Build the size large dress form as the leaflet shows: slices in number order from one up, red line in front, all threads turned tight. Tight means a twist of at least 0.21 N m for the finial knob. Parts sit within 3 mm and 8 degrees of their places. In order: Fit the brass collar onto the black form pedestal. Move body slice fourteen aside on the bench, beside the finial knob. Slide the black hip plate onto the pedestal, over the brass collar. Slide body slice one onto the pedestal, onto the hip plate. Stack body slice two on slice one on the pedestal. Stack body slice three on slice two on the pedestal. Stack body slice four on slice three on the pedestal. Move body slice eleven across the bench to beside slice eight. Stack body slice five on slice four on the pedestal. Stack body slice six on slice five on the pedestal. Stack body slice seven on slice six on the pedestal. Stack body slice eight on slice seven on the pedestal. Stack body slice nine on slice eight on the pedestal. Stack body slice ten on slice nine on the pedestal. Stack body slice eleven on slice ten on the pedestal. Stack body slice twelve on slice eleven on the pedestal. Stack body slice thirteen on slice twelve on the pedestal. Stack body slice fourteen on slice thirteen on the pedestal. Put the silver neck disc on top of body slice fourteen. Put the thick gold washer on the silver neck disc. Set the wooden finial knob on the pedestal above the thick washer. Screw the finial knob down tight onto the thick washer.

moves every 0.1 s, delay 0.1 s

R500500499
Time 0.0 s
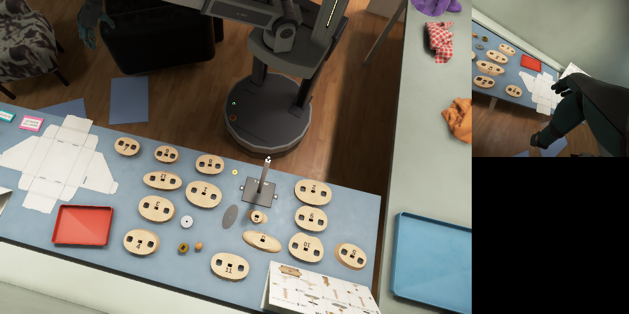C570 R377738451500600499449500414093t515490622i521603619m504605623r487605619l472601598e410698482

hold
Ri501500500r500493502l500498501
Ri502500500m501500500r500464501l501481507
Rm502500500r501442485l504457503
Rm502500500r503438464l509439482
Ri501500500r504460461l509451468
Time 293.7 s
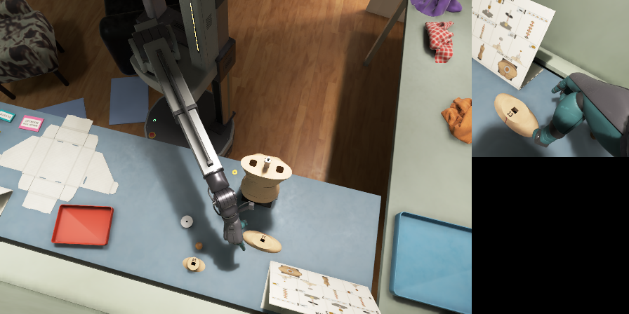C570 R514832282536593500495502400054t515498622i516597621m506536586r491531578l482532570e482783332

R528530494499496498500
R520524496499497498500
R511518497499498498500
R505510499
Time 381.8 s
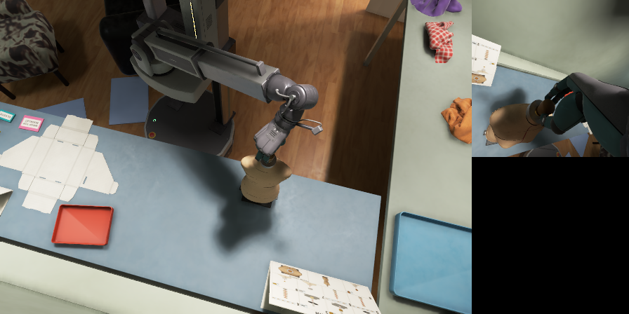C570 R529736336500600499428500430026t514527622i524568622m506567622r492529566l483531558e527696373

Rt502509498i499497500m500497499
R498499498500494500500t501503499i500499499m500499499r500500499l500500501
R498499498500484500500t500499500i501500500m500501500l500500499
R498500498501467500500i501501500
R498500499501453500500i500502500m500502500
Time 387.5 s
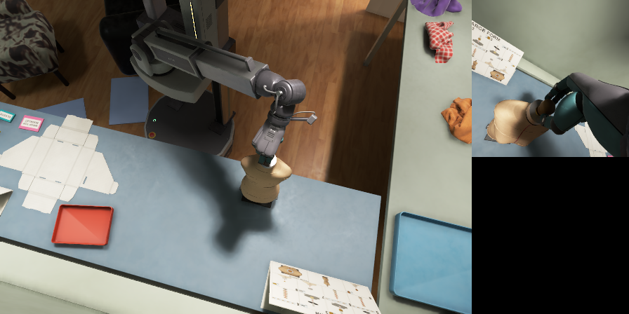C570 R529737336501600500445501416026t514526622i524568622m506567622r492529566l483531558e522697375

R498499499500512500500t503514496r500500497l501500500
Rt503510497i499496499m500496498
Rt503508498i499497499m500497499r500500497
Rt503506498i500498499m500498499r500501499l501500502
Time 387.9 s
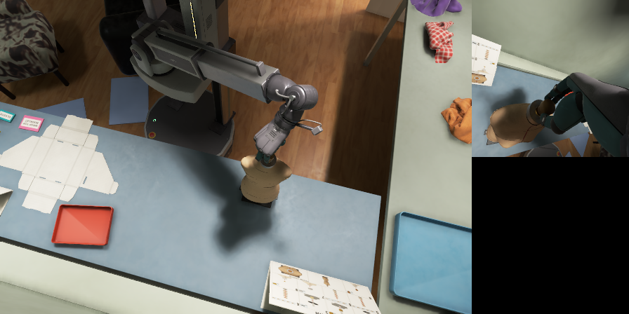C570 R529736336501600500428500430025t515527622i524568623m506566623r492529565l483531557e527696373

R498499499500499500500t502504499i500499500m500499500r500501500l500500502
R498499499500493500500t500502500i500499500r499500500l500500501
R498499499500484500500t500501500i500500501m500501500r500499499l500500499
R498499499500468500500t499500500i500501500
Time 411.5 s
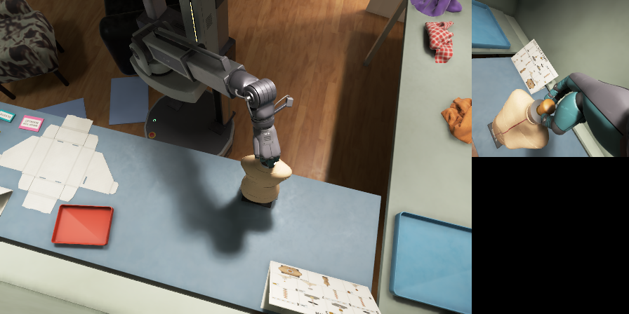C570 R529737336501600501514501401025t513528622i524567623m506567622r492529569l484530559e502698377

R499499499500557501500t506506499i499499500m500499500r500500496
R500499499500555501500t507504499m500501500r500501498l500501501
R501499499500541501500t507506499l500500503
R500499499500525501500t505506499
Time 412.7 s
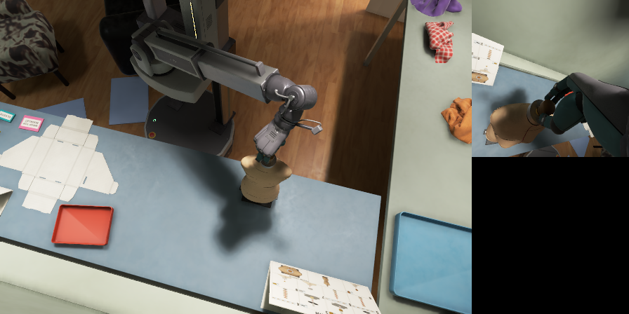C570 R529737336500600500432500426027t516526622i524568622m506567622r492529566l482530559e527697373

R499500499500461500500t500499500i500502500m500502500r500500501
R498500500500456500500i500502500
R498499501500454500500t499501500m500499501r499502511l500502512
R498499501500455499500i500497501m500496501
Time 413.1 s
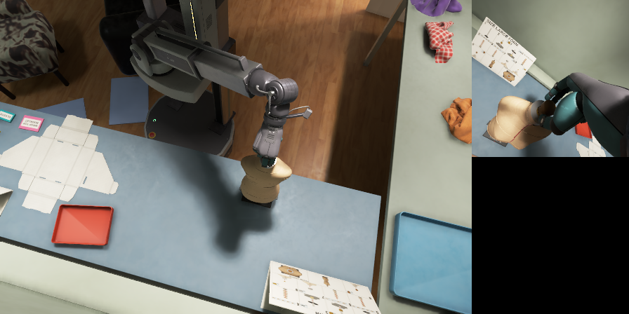C570 R530737336499600500482500402031t516524622i524570622m506569622r492529567l482530559e515698378

R498499500500457499500i500493500m500496500
R498499500500468499500t499502499i500497500m500499499
R499499500500481499500t501514496i499498499m500494497r500500498l500500499
R499499501500501499500t502526491i498493498m500489496r500499496l501499497
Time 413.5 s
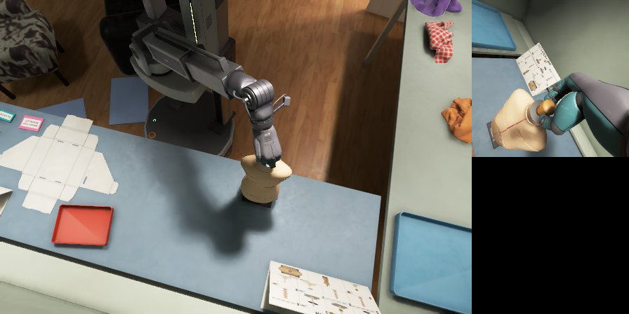C570 R529737336500600500535500406028t515525622i524567623m506567623r491531578l482532570e501698377

R498499500500518499500t503528490i498490497m499487495l502499496
R498499499500527499500t503527489i499489497m499486494r500499496l502500496
R498499499500528500500t505529488i498488497m499483493r500499496l502500496
R498499499500528500500r500499496l501499496
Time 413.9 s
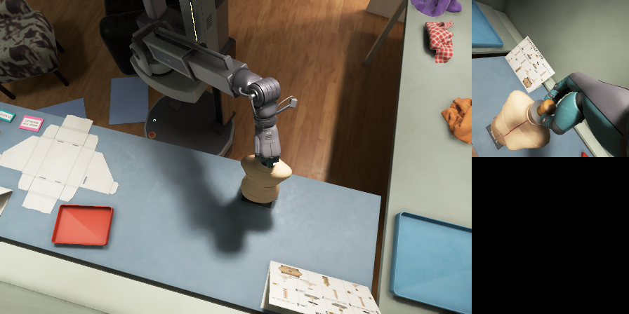C570 R530737336501600500510500401024t513528621i524566622m506566623r491530574l483531565e504698378

R498499499500528500500r500499496l501499496
R498499499500527500500t508529487r500499496l500499496
R498499499500527500500
R498499499500528500500t510529487r500499496l500500498
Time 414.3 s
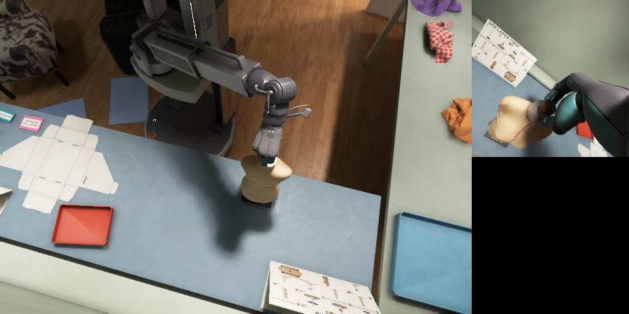C570 R530737336501600500470500404023t511528621i524566622m506566623r492529570l484530560e514698379

R498499499500528500500
R498499499501528500500t512530487r500500496l501501498
R499499499501526500500
R500499498501516501500t514530487i498488497m499486494r500500496l500501499
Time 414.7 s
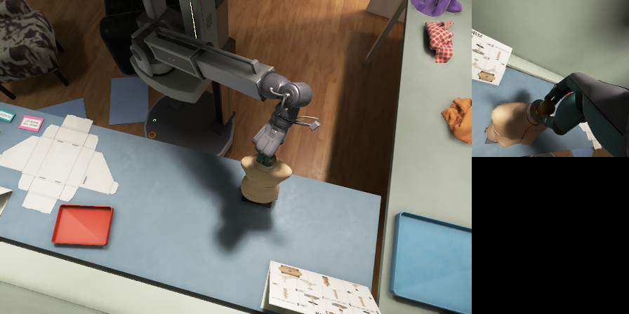C570 R529737336501600499435500424022t509528621i523566622m506565622r492529567l484531557e524697375

hold
R500499498500501500500t517529486i498487496r500500497
hold
Rt518529486
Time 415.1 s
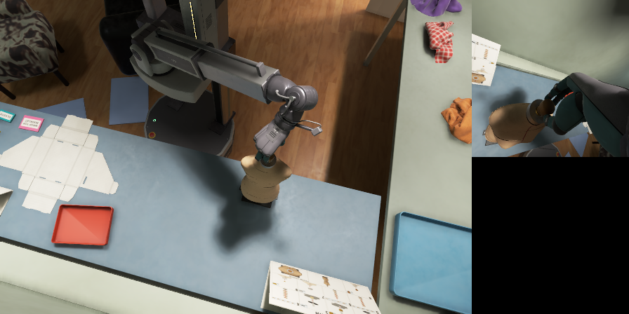C570 R529737336500600499428499431021t508529621i523566622m505564622r492528565l483531556e528697372

Rt514523491i498490497m500491496
Rt505508498i499496499m500497499r500500499
Rt500499500i500500501m500501500r500500501l500500501
Ri500501500r500500501l500500501
Rt501500500m500501500r499500500l501500500
Rt501500500i500501500r500500499l500500499
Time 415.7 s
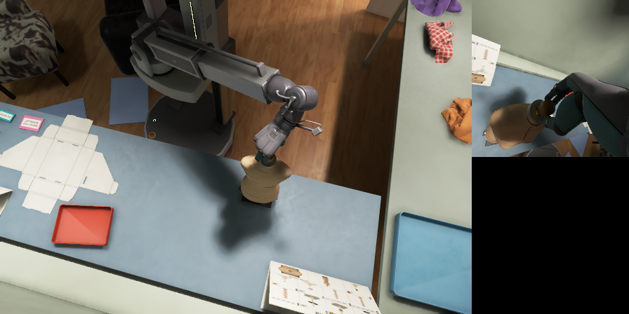C570 R529737336500600499428499431025t507527621i523568623m505566622r492529565l483531557e528697372

Rt502498500i500503500m500502500
hold
R498498499i500501500
R498492500t502495500i500505500m500505500r500500503l500499504
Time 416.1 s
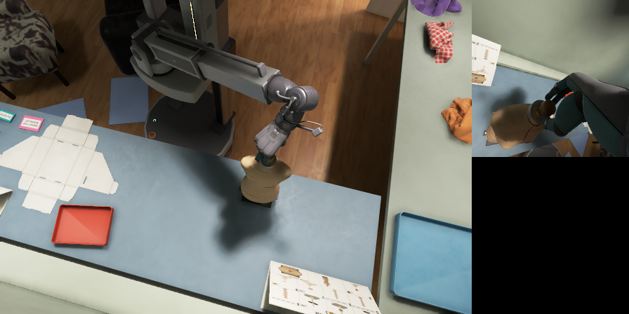C570 R530737336500600500428500431030t508525621i523571623m505568622r492528565l483531556e528697372

R497484501t504492500i500509500m501509500r500499505l500499507
R496476503500497500500t505490500i500512500m501512500r499502509l500500506
R493471506500493500500t504489501i500513500m501512500l500501509
R489473513500489500500t503492501r500501504
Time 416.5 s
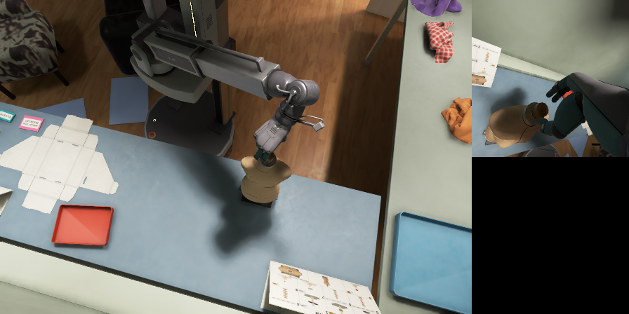C570 R529729336500600499430499428048t513516621i523580623m506578623r492529572l483530562e527692373

R484481519501487500500i500504500m500505500r500501503l500501504
R479488525501486500500i501500500r500501503l500501502
R476494529500487500500i500498500l500501502
R476498531500489500500r500501502l500501502
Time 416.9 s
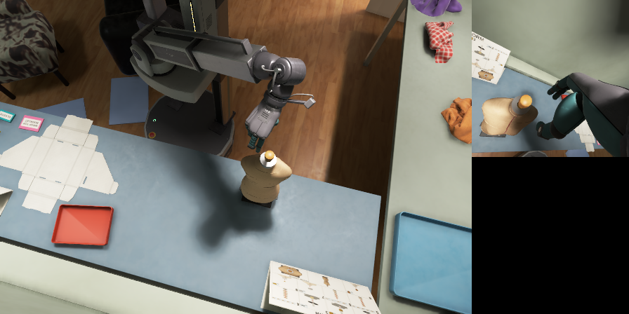C570 R522722345500600500445500416060t515510622i524586623m506585623r491531577l482532567e518685382

R478499529500492500500l500501502
R483500521500495500500l500500503
R487500514501496500500l500500502
R493500506501498500500
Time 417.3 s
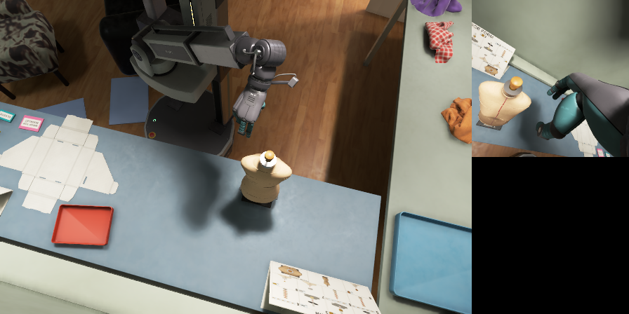C570 R514722357500600499455499411060t515510622i523585623m506585623r491531578l482532570e506686395

hold
hold
hold
hold
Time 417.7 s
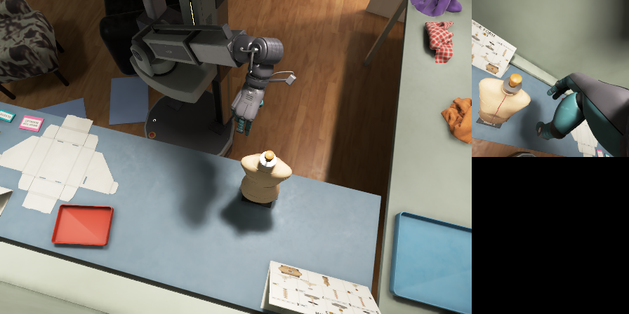C570 R513722358500600500456500410060t515510622i523585623m506585623r492532578l482532570e504686397

hold
hold
R498500500
hold
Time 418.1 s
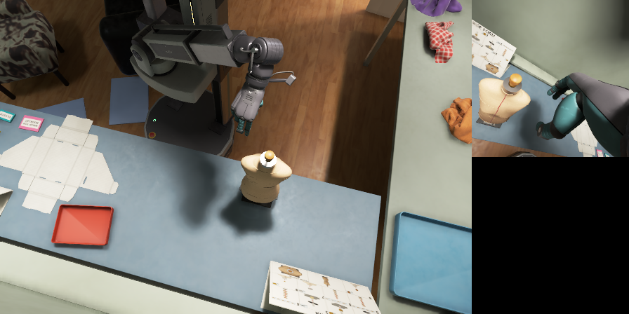C570 R513722358500600500456500410060t515510622i523585623m506585623r492532578l482532570e504686397

hold
hold
hold
hold
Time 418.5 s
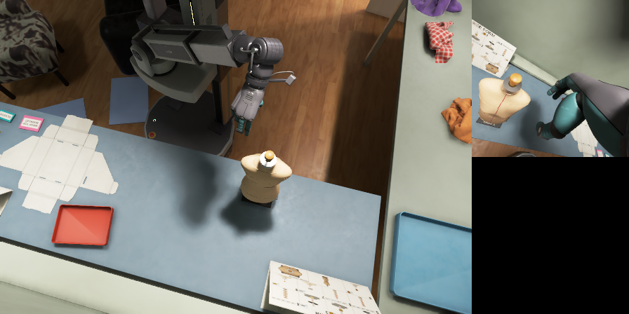C570 R513722358500600500456500410060t515510622i523585623m506585623r492532578l482532570e504686397

done
